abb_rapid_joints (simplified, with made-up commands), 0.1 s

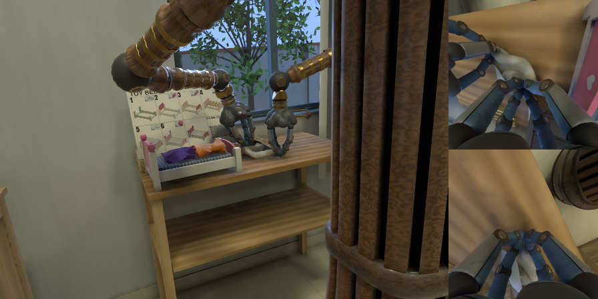R joints 39 80 -114 105 73 -70 -29, 608 -139 788, 0 0 -100, -18 98 0, 3, tips 0 -9 179, 8 2 179, 2 13 179, -10 -1 179. L joints 32 69 -96 92 79 -68 13, 683 -15 834, -1 -34 -94, -69 68 -24, 4, tips 0 12 180, 11 3 180, -2 -11 181, -12 -2 182. Torso joints 343. Base. Camera -446 514 1144, 90 -34 -26, -37 -92 -8
T_ROB_R: MoveAbsJ [39.2,80.0,-114.2,105.5,72.7,-70.1,-28.7], v10, fine, tool0;
T_ROB_R: g_MoveTo 3.1;
T_ROB_R: Set_thumb [0.0,-9.3,179.0];
T_ROB_R: Set_index [7.7,2.3,178.8];
T_ROB_R: Set_middle [1.7,13.4,179.3];
T_ROB_R: Set_ring [-10.5,-1.1,179.2];
T_ROB_L: MoveAbsJ [32.1,68.5,-96.0,91.9,78.8,-67.7,12.6], v10, fine, tool0;
T_ROB_L: g_MoveTo 3.8;
T_ROB_L: Set_thumb [0.0,12.1,180.1];
T_ROB_L: Set_index [11.3,2.8,180.3];
T_ROB_L: Set_middle [-2.1,-11.3,180.7];
T_ROB_L: Set_ring [-12.0,-1.5,182.5];
Set_torso [343.3];
Set_base [0.0,0.0,0.0];

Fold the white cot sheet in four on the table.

T_ROB_R: MoveAbsJ [39.8,81.0,-113.2,106.7,73.6,-71.0,-28.6], v100, fine, tool0;
T_ROB_R: g_MoveTo 0.0;
T_ROB_R: Set_thumb [0.0,11.4,165.5];
T_ROB_R: Set_index [-21.3,0.5,157.2];
T_ROB_R: Set_middle [-0.4,-17.1,158.5];
T_ROB_R: Set_ring [19.3,-0.2,157.4];
T_ROB_L: g_MoveTo 0.0;
T_ROB_L: Set_thumb [0.0,-0.3,173.0];
T_ROB_L: Set_index [-5.5,-0.1,170.7];
T_ROB_L: Set_middle [-0.4,7.0,170.4];
T_ROB_L: Set_ring [9.2,-0.4,170.4];
